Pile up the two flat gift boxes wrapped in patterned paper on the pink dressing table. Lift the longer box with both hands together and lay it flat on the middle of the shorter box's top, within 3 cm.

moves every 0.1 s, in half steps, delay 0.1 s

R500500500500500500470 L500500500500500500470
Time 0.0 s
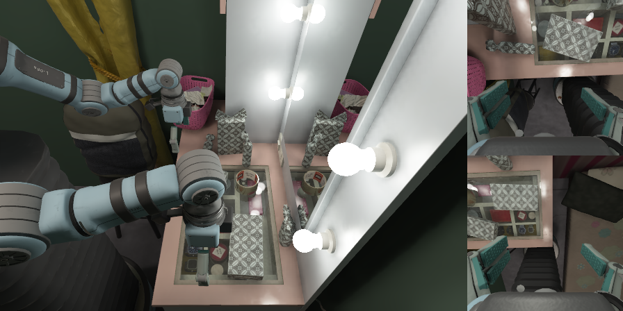C548 R491634304500600500497500400120e433581288 L461657407500600500497500400120e404619405

R504498502504498500500 L513494490497500497500
R507496503512498498500 L533486477490502492500
R515490506522496494500 L558474459484502487500
R522486509532492492500 L580462445477502484500
R528476510540488488500 L593448433472504479500
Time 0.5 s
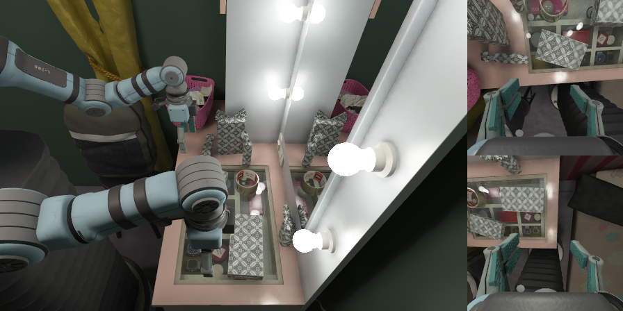C548 R493633306502599510500511401090e434582287 L469653402506599492496492400090e408618403

R531468509546488484500 L595438429471506477500
R531462509545488480500 L589432429471506475500
R531454509546486478500 L584424429471504475500
R527454509544486477500 L580420429473504476500
R526454511545488476500 L578416429473504476500
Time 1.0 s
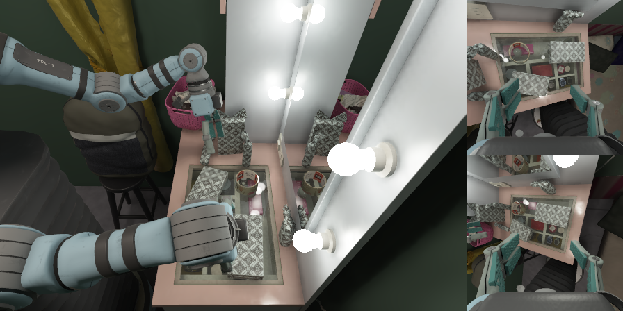C548 R501623308513587547515545412090e435586276 L492637384523592467488469406090e422608396

R522458514546490474500 L577414426473502478500
R520460515546492474500 L575416425473500482500
R519462512545494476500 L574420423473496487500
R517462507540496478500 L567422422476494490500
R514466502534498482500 L555432430480494491500
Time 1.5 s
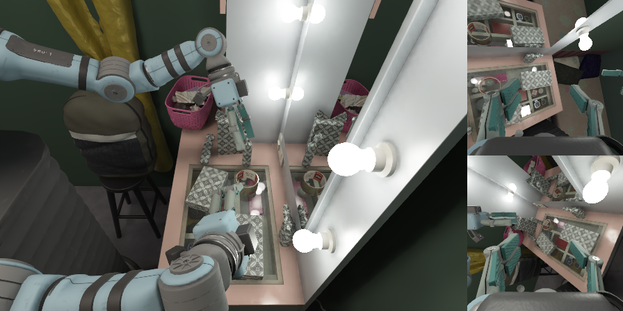C548 R507613311525559577534569437090e433591268 L511616364535578447482450415090e434593388

R512472498526500485500 L539444443485496494500
R507482499516502492500 L523464466491498496500
L510484487
hold
hold
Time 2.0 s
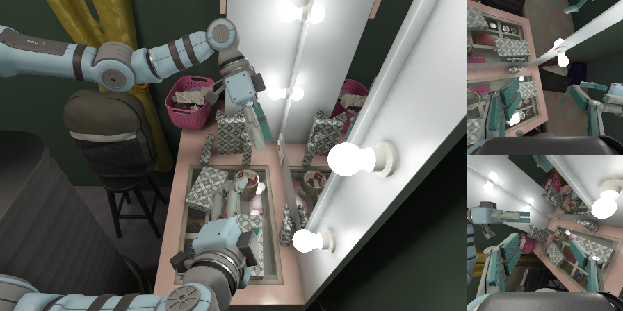C548 R509608311529543585540575448090e433593264 L519606354538572441482443419090e439581382

hold
R499502497 L500502500
R499508497501500498500e498512499 L498508499e497514501
R498518499e500522500 L498518499e499524502
R499528502e500530500 L500528500e500534500
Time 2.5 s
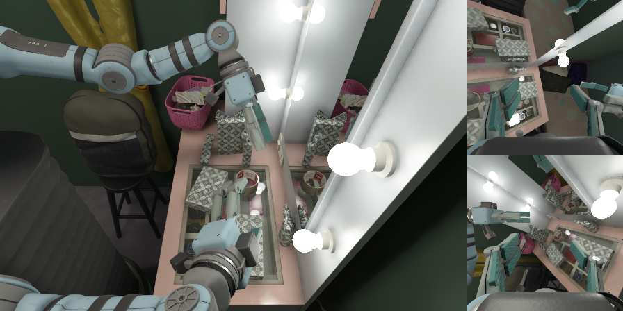C548 R509609311530543585541575448090e432594264 L518608354538571441482443420090e439582382

R499536502e502536501 L502534501e500538500
R500544500e500542500 L500544500e500546500
R500550500e500544500 L500550500e498550499
R500552500e500544500 L501550498e498548499
R500550500e500544500 L500550500e500548500
